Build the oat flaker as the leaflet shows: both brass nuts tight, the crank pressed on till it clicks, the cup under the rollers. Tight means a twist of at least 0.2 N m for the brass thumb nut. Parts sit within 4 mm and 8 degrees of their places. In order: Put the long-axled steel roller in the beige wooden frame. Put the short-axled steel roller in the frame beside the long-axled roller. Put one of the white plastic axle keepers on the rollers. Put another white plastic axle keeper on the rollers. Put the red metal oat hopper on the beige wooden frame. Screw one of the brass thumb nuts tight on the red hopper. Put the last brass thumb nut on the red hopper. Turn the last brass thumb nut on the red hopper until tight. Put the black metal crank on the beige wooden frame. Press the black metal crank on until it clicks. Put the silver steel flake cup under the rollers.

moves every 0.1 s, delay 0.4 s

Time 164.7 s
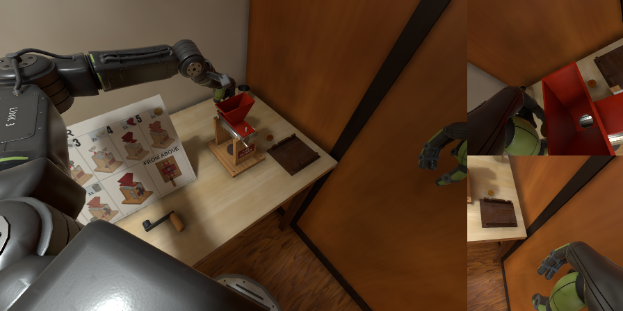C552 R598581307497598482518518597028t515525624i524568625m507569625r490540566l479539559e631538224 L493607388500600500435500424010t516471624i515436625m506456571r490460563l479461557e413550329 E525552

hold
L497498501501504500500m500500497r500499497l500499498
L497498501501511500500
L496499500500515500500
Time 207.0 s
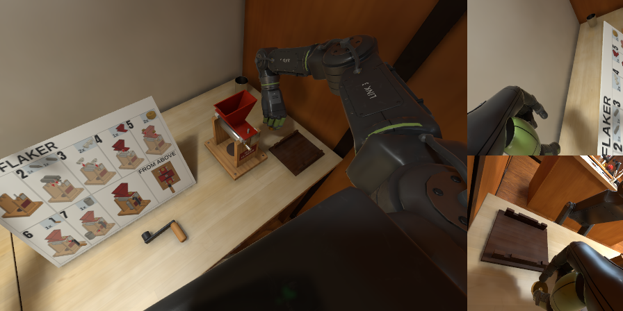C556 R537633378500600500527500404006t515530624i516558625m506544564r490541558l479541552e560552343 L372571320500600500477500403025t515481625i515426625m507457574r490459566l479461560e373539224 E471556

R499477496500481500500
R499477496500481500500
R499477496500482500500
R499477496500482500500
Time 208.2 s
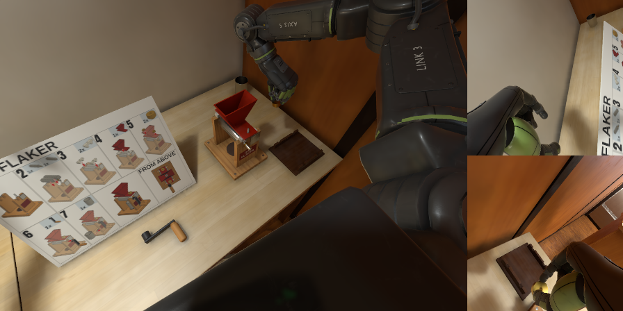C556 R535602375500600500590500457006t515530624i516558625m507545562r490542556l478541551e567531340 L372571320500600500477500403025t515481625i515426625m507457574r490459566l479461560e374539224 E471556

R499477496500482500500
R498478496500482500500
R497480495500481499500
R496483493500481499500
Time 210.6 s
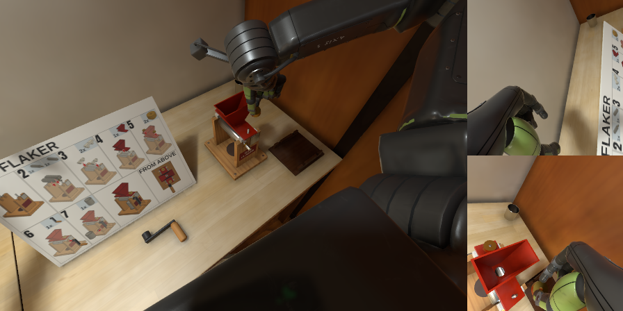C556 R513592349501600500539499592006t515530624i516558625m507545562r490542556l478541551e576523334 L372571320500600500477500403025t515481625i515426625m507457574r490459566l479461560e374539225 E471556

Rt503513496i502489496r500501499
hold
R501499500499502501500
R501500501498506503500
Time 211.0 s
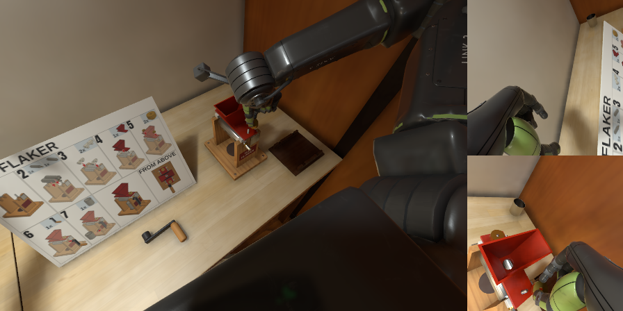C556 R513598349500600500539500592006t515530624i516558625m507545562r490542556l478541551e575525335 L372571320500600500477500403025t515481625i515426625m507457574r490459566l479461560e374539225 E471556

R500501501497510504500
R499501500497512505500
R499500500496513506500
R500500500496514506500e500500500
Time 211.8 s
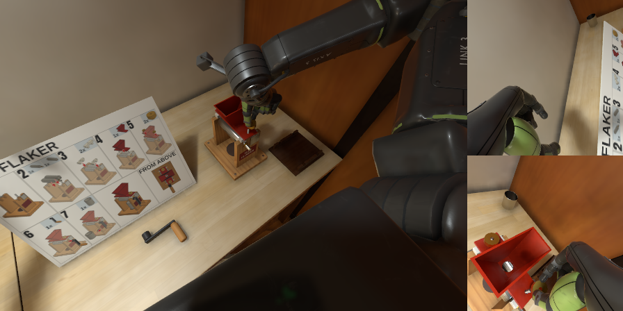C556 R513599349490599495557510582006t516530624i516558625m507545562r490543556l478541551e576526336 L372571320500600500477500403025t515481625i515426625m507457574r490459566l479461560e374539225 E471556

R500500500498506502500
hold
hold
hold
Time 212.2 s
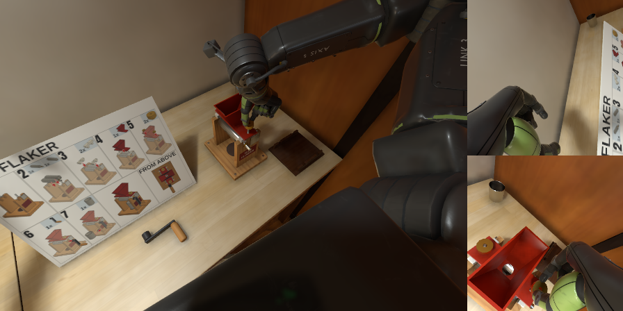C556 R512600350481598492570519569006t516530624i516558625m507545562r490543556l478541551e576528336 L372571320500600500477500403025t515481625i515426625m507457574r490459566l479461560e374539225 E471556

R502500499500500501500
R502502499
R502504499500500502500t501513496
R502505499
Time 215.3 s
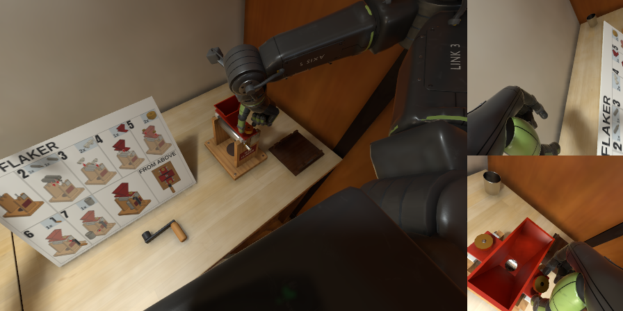C556 R510605348478597491572522566020t515523624i515572625m507544573r490539564l478540558e576530337 L372571320500600500477500403025t515481625i515426625m507457574r490459566l479461560e374539225 E471556

R501500499507503497500
R501501499507503497500
R500501498506503497500t500499500
R500500498505503497500
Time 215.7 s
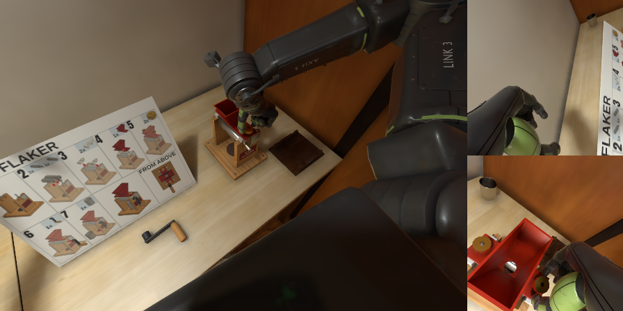C556 R511605348482598500575514565014t515527624i516568625m507544574r490540566l478539559e571529338 L372571320500600500477500403025t515481625i515426625m507457574r490459566l479461560e374539225 E471556

R501500498505502497500
R501501499504502498500
R501500499502501499500
hold
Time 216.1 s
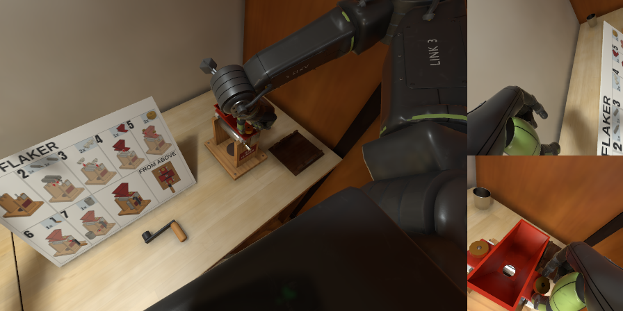C556 R511606348487599509578505562016t515525625i515569626m507544574r490540566l478539559e566529340 L372571320500600500477500403025t515481625i515426625m507457574r490459566l479461560e374539225 E471556

hold
hold
hold
R501500500
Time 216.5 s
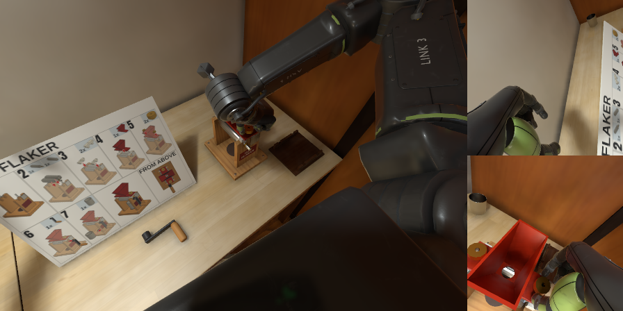C556 R511606348489599513579501561016t515525625i515569626m507544574r490540566l478539559e563529340 L372571320500600500477500403025t515481625i515426625m507457574r490459566l479461560e374539225 E471556

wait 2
R502499499
hold
R499499499
R490499501501500499500
R483498502
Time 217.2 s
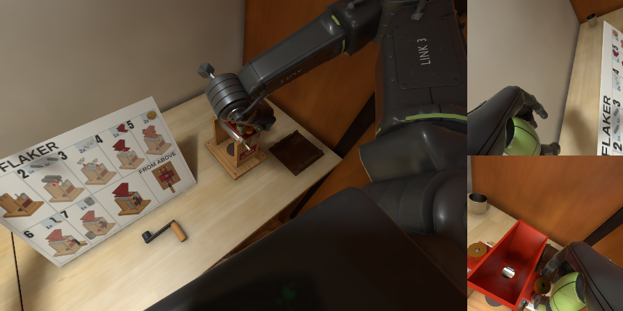C556 R511607348489599513579501561016t515525625i515569626m507544574r490540566l478539559e564529340 L372571320500600500477500403025t515481625i515426625m507457574r490459566l479461560e374539225 E471556

R492498496
R506499488
R514500483
R515499482500501500500i499494499
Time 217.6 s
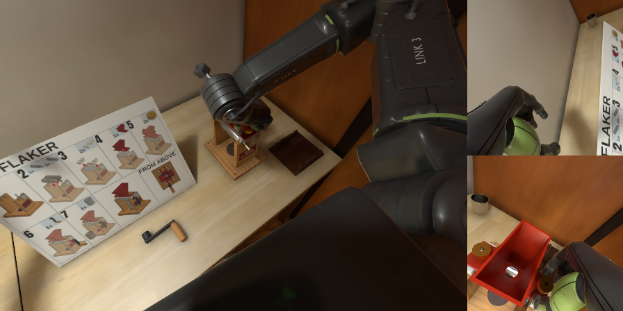C556 R507606349490599514579499561017t515525625i515570626m507544574r490540566l478539559e558529341 L372571320500600500477500403025t515481625i515426625m507457574r490459566l479461560e373539225 E471556

R518499494i499491499
R520499509i500493499e523498494
R509500517i500499500
R494499517i500501500
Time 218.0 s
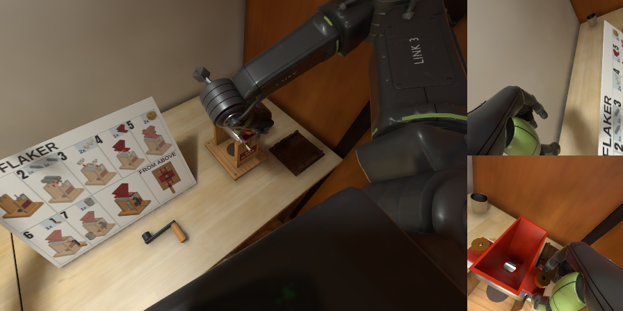C556 R511606344490598514579499561018t515525625i515572626m507544574r490540566l478539559e561529340 L372571320500600500477500403025t515481625i515426625m507457574r490459566l479461560e374539224 E471556

R489499517i500502500
R488500515t507505500
R485500503t508509499
R483499489t505509499
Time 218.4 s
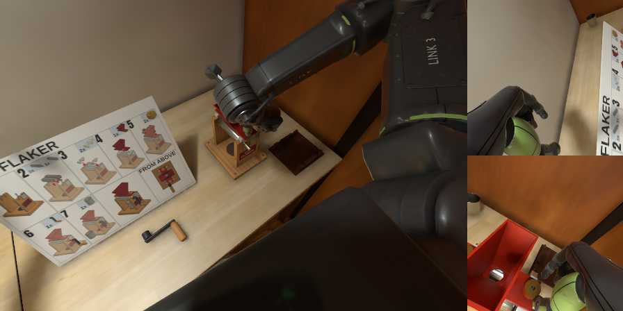C556 R514606349490599514580499561020t509521625i515567625m507544574r490540566l478539559e565529340 L372571321500600500477500403025t515481625i515426625m507457574r490459566l479461560e373539225 E471556

R493498482t501502500
R506499482t499499500
R513499482
R515500482i499495499
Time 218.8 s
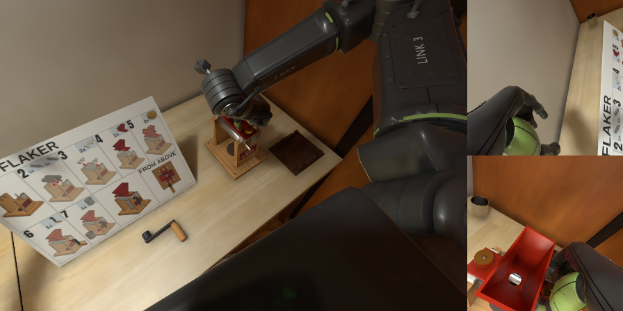C556 R507606350490599514580499560015t516526624i515568625m507544574r490540566l478539559e559529341 L372571320500600500477500403025t515481625i515426625m507457574r490459566l479461560e374539225 E471556

R518500495t499499500i500492499
R519499510i500494499
R508499517i500499500
R494500517
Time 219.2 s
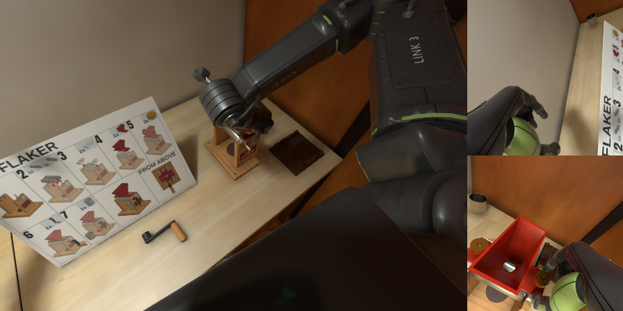C556 R511606343490598514580499560017t516525624i515572626m507544574r490540566l478539559e560529340 L372571320500600500477500403025t515481625i515426625m507457574r490459566l479461560e374539224 E471556

R489500517
R489499515t507505500e490497502
R485499503t508509500e481495503
R482499489t505509499
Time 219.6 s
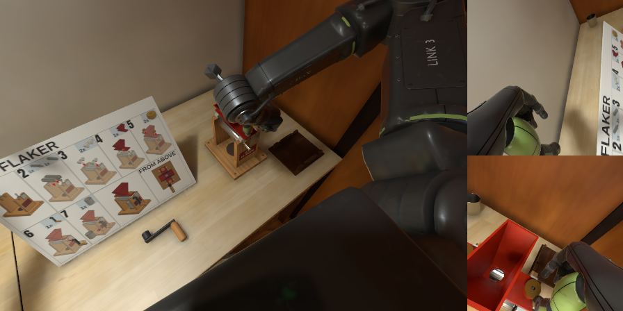C556 R514606349490599514580500561020t509521624i515568625m507544574r490540566l478539559e566530340 L372571321500600500477500403025t515481625i515426625m507457574r490459566l479461560e373539225 E471556

R493499482t500502500
R507499482
R513499482t498498500
R514500482
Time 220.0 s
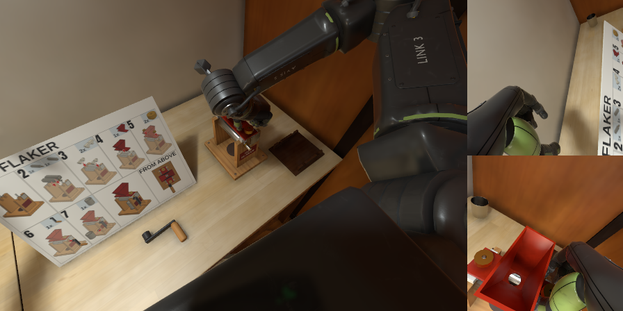C556 R507607350490599514580499560015t517526624i515568625m507544574r490540566l478539559e558528341 L372571320500600500477500403025t515481625i515426625m507457574r490459566l479461560e374539225 E471556

R518499495i500492499
R520499510i500494499
R508499517i500499500
R494500517
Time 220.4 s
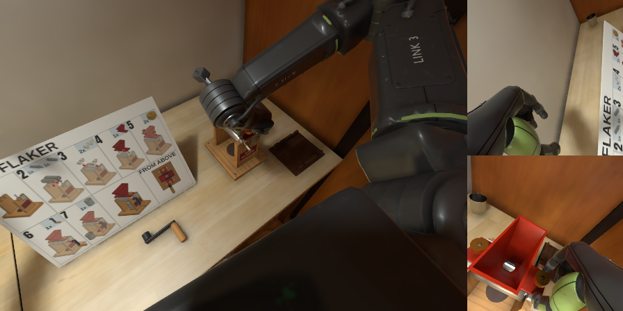C556 R511606343490598515580499560018t515525624i515572626m507544574r490540566l478539559e560529340 L372571320500600500477500403025t515481625i515426625m507457574r490459566l479461560e373539224 E471556

R489500517
R489499515t507506500
R485499503t508509500
R482500489t505509499
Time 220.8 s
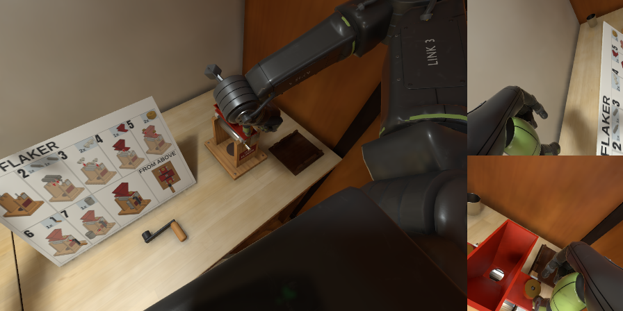C556 R514606349490599514580500561020t509520624i515568625m507544574r490540566l478539559e565529340 L372571321500600500477500403025t515481625i515426625m507457574r490459566l479461560e373539225 E471556

R493499482t500502500
R506499482t499499500
R513499482t498498500e504496498
R514500482e507497499
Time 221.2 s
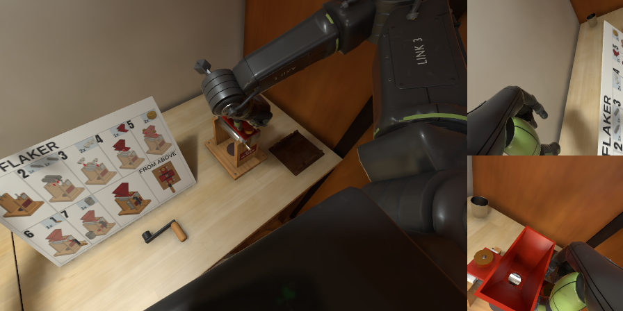C556 R507607350490599514580499560015t517526624i515568625m507544574r490540566l478539559e559529341 L372571320500600500477500403025t515481625i515426625m507457574r490459566l479461560e374539225 E471556

R518499495i500492499
R519499510i500494499
R508499517i500499500
R495500518
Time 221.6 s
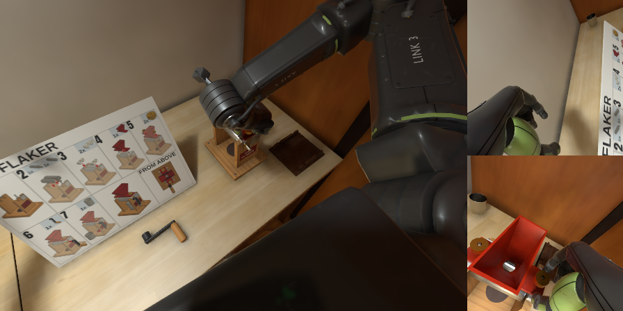C556 R511607343490598515580499561018t515525624i515572626m507544574r490540566l478539559e560528340 L372571320500600500477500403025t515481625i515426625m507457574r490459566l479461560e374539224 E471556

R489500517i500501500
R488499515t507506500
R485499503t508509500
R483499489t505508499
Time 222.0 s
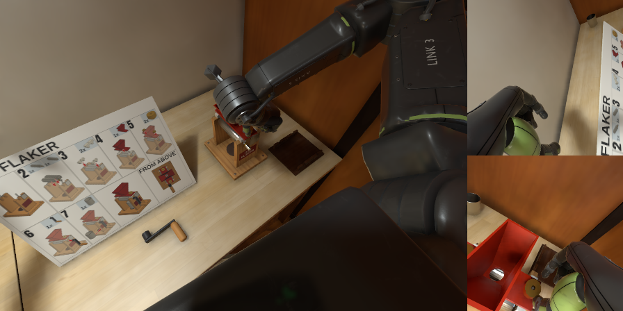C556 R514607349490599514580500561020t509520624i515568625m507544574r490540566l478539559e565529340 L372571321500600500477500403025t515481625i515426625m507457574r490459566l479461560e373539225 E471556

R493499482t500501500
R506499482
R512499482t498498500
R514500482e507498499
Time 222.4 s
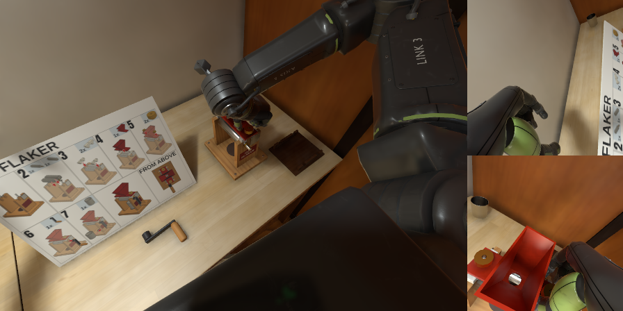C556 R507607350490599514580499560015t517526624i515568625m507544574r490540566l478539559e559529341 L372571320500600500477500403025t515481625i515426625m507457574r490459566l479461560e374539225 E471556

R518500495i499492499e517498497
R520499510i500493499
R508499517i500498500
R495500516i500501500
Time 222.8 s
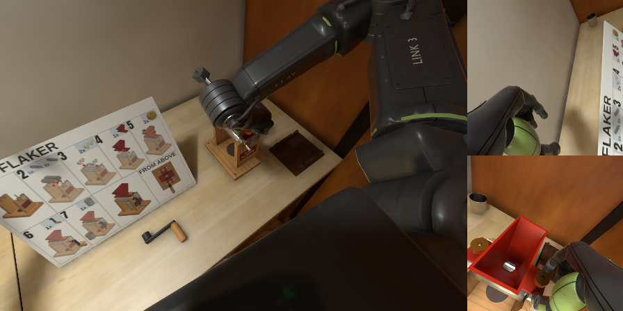C556 R511607343490598515580499560018t515525624i515573626m507544574r490540566l478539559e560529340 L372571320500600500477500403025t515481625i515426625m507457574r490459566l479461560e373539224 E471556

R493499511
Rt506505500i500501500
Rt507508500
Rt508510500
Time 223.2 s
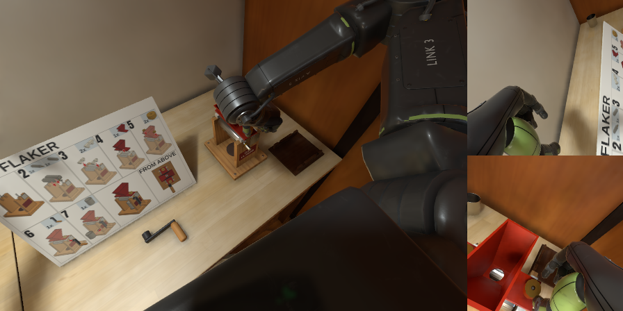C556 R514607349490599514580500561020t510521624i515568625m507544574r490540566l478539559e565529340 L372571321500600500477500403025t515481625i515426625m507457574r490459566l479461560e373539225 E471556

Rt507511499
R499500506t507513499
R495500512t505514498
R488500504t504514498
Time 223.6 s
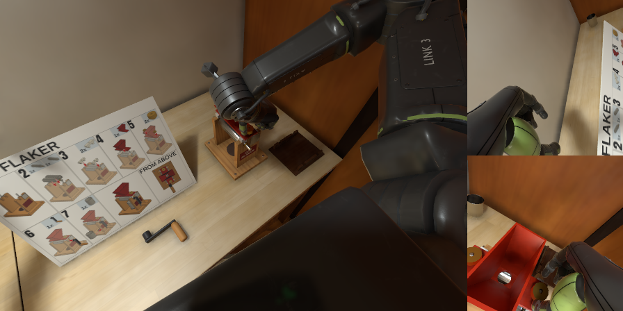C556 R513607350490599514579499561023t513518625i515568625m507544574r490540566l478539559e565529340 L372571321500600500477500403025t515481625i515426625m507457574r490459566l479461560e374539225 E471556

R482499490t501510497
R489498483t497497500
R504499482t496493501
R512499483
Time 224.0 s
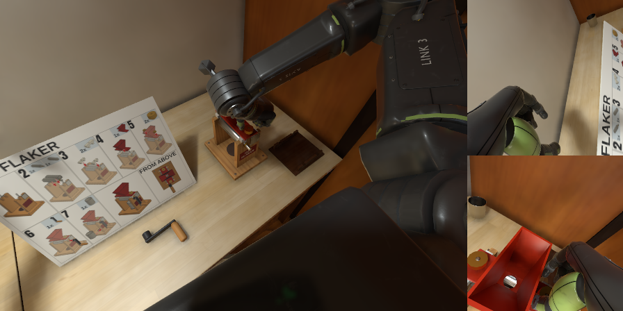C556 R510607352490599514580499560011t519530624i515568625m507544574r490540566l478539559e562530341 L372571320500600500477500403025t515481625i515426625m507457574r490459566l479461560e374539225 E471556

R514500481t498496501
R517499492i500492499e513498497
R520499508i500492499
R511500516i500498500
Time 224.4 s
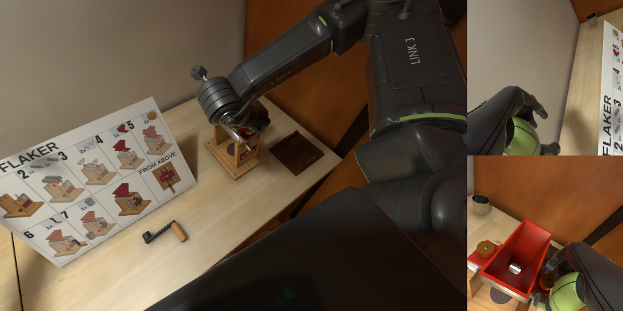C556 R509607346490598515580499560018t516527624i515575626m507544574r490540566l478539559e560529341 L372571320500600500477500403025t515481625i515426625m507457574r490459566l479461560e374539224 E471556

R497500517i500501500
R490499517
R489499517t506505499
R485500506t508509499
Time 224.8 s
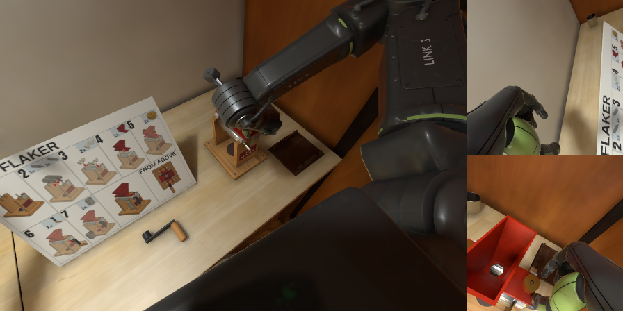C556 R515607348490598514580499560017t514524625i515567625m507544574r490540566l478539559e566529340 L372571320500600500477500403025t515481625i515426625m507457574r490459566l479461560e373539225 E471556

R481500491t506510499
R490499483t501503500
R505498482t499499500
R512498483
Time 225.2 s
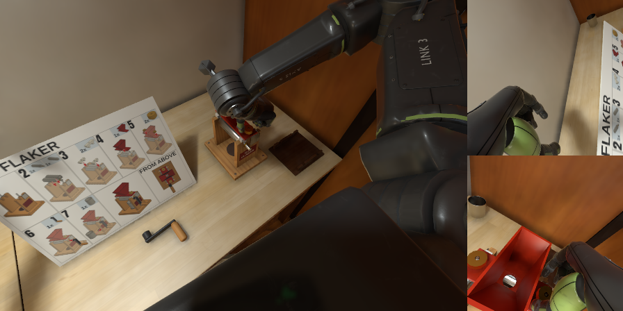C556 R510607352490599514580499560017t515524624i515569625m507544574r490540566l478539559e562530341 L372571321500600500477500403025t515481625i515426625m507457574r490459566l479461560e374539225 E471556

R514499481i499495499
R517500492t499499500i499492499e514498497
R520499508i500492499
R511499516i500498500
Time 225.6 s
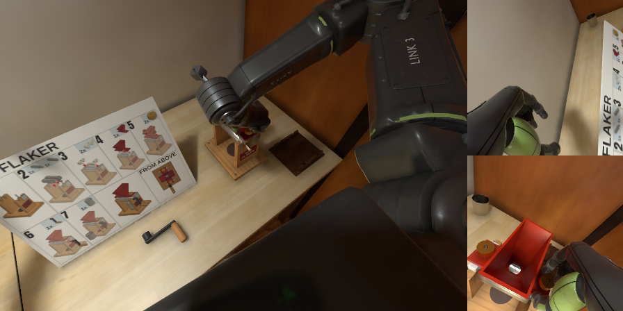C556 R509607346490598515580499560018t516526624i516575626m507544574r490540566l478539559e560530341 L372571320500600500477500403025t515481625i515426625m507457574r490459566l479461560e374539224 E471556

R497500517i500501500
R490500517
R489500517t506505500
R485500506t508509500
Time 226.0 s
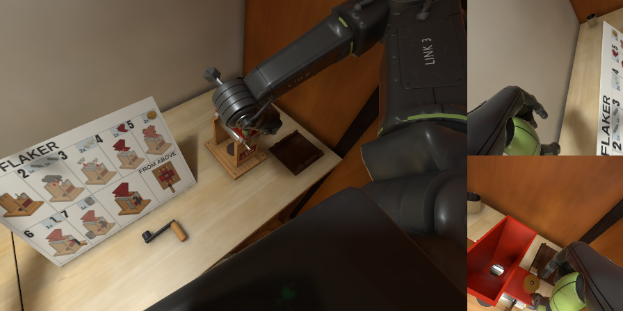C556 R515607347490598514580499560017t514524624i515567625m507544574r490540566l478539559e566529340 L372571320500600500477500403025t515481625i515426625m507457574r490459566l479461560e374539225 E471556

R481499491t506511499
R490498483t501503500
R505499482t499499500
R512499482
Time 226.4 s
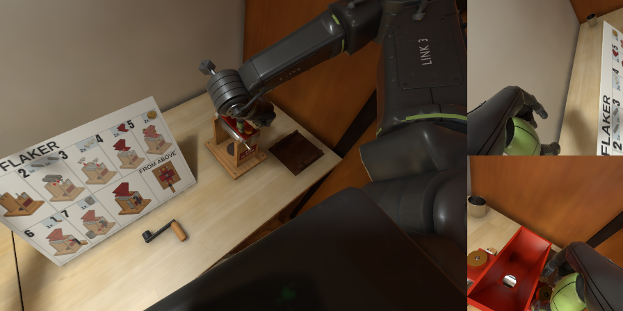C556 R510607353490599514580499560018t515523624i515568625m507544574r490540566l478539559e562529341 L372571321500600500477500403025t515481625i515426625m507457574r490459566l479461560e374539225 E471556

R514500481
R517500492i499492499e514498497
R520499508i500492499
R511499516i500498500
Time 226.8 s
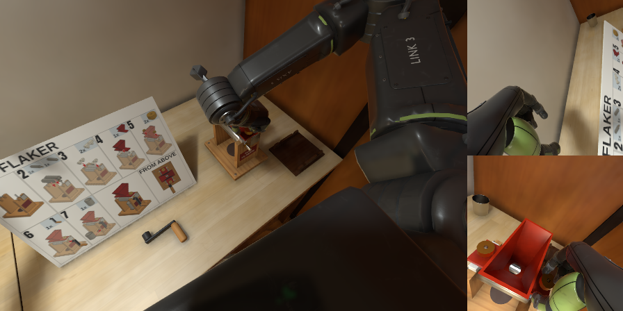C556 R509607346490598515580499560019t516526624i515575626m507544574r490540566l478539559e560529341 L372571320500600500477500403025t515481625i515426625m507457574r490459566l479461560e374539224 E471556

R497500517
R490500517i500501500
R489499517t505505500i500501500
R485499506t508509500
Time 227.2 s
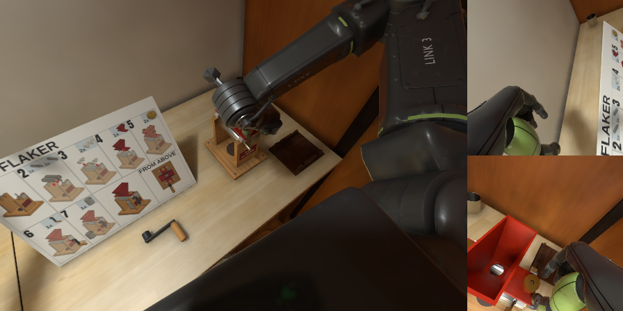C556 R515607347490598514580499560017t514524624i515567625m507544574r490540566l478539559e566529340 L372571320500600500477500403025t515481625i515426625m507457574r490459566l479461560e374539225 E471556

R482500491t506510499
R490499483t501503499
R504498482t499499500
R512499482
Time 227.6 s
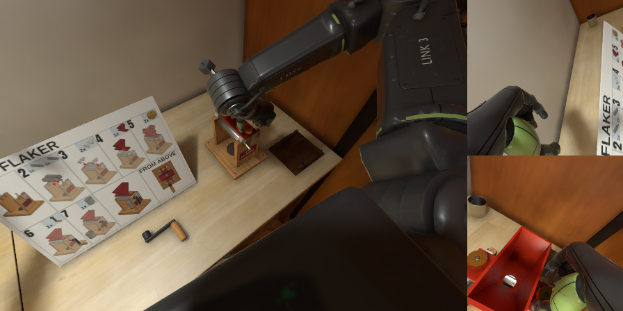C556 R510607352490599514580499560017t515523625i515568625m507544574r490540566l478539559e562529341 L372571321500600500477500403025t515481625i515426625m507457574r490459566l479461560e374539225 E471556

R514500481
R517499492i499492499
R520499508i500492499e525499495
R511500516i500498500e516498496
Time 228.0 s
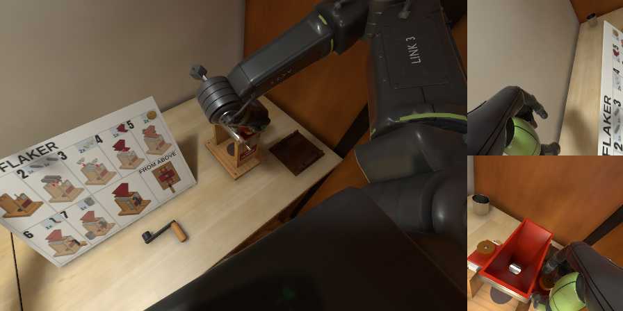C556 R509607346490598515580499560019t516526624i515575626m507544574r490540566l478539559e560529341 L372571320500600500477500403025t515481625i515426625m507457574r490459566l479461560e374539224 E471556

R497500517
R490499517i500501500
R489499517t505505500i500501500
R485500506t508509499
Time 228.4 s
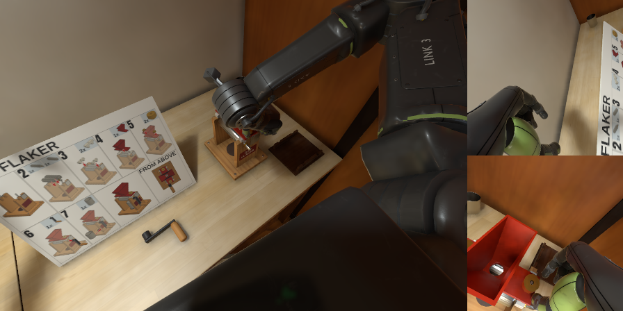C556 R515607347490598514580500560017t514523625i515567625m507544574r490540566l478539559e566529340 L372571320500600501477500403025t515481625i515426625m507457574r490459566l479461560e373539225 E471556

R481500491t506510499
R490499483t501503499
R505498482t499499500
R513499482
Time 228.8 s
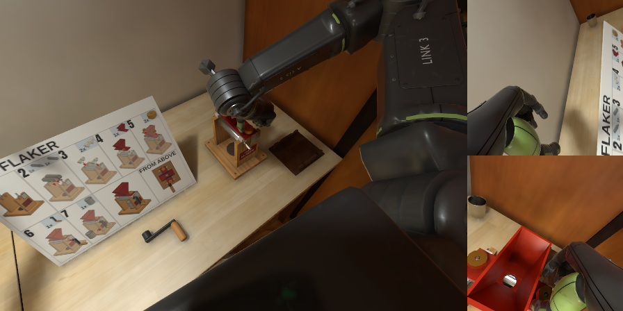C556 R510607352490599514580499560017t515524625i515568625m507544574r490540566l478539559e562529341 L372571321500600500477500403025t515481625i515426625m507457574r490459566l479461560e374539225 E471556

R514500481
R517499492i500492499
R520499508i500492499
R511500517i500498499e516498496
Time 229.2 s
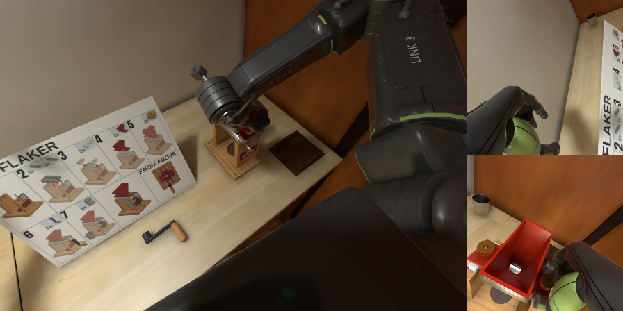C556 R509607346490598515580499560019t516526624i515575626m507544574r490540566l478539559e560529341 L372571320500600500477500403025t515481625i515426625m507457574r490459566l479461560e374539224 E471556

R496500517i500501500
R490499517
R489499517t506505500
R486499506t508509500
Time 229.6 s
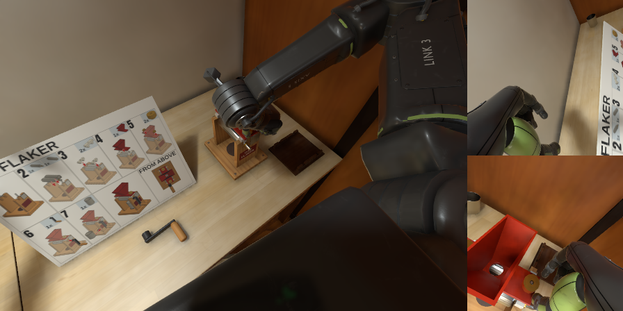C556 R515607348490598514580500560017t514523624i515567625m507544574r490540566l478539559e566529340 L372571320500600500477500403025t515481625i515426625m507457574r490459566l479461560e373539225 E471556

R482500490t505510499
R490499483t501503500
R504498483t499499500
R512499482t498498500
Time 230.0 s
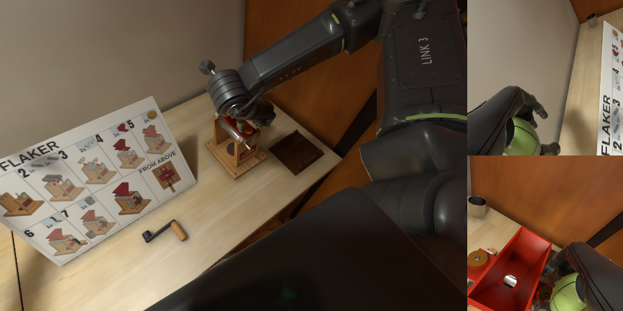C556 R510607353490599514580499560017t515524625i515569625m507544574r490540566l478539559e562529341 L372571321500600500477500403025t515481625i515426625m507457574r490459566l479461560e374539225 E471556

R514500481i499496499
R517500492i499492499
R520499508i500492499
R511499516i500498500
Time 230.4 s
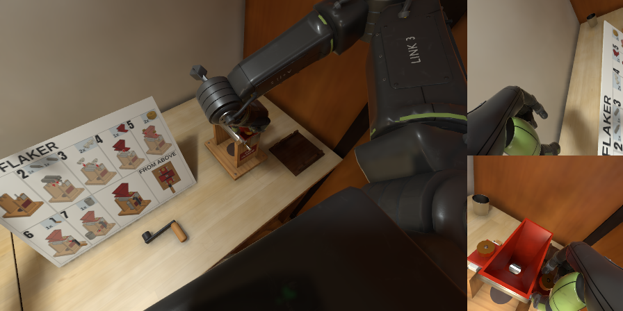C556 R509607346490598515580499560019t516526624i515575626m507544574r490540566l479539559e559529341 L372571320500600500477500403025t515481625i515426625m507457574r490459566l479461560e374539224 E471556

R497499517
R493499512i500501500
Rt506505500i500501500
R499500503t508507500
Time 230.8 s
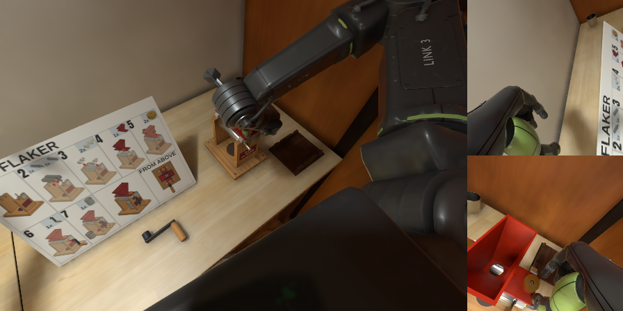C556 R515607347490598514580499560016t513524624i515567625m507544574r490540566l478539559e566530340 L372571320500600500477500403025t515481625i515426625m507457574r490459566l479461560e373539225 E471556

Rt509509500
Rt508510499
R500499504t507512499e497497500
R497499510t505513498e496497501
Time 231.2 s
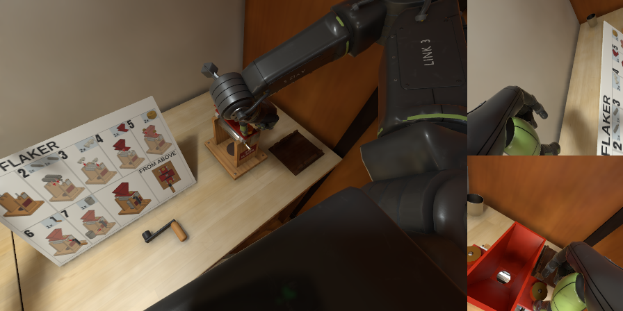C556 R513607350490599514579499561022t511519625i515568625m507544574r490540566l478539559e565530340 L372571321500600500477500403025t515481625i515426625m507457574r490459566l479461560e374539225 E471556

R491499507t503513498e488497502
R483500494t501511498e477498504
R486499484t497500500e480500504
R499498482t496495501
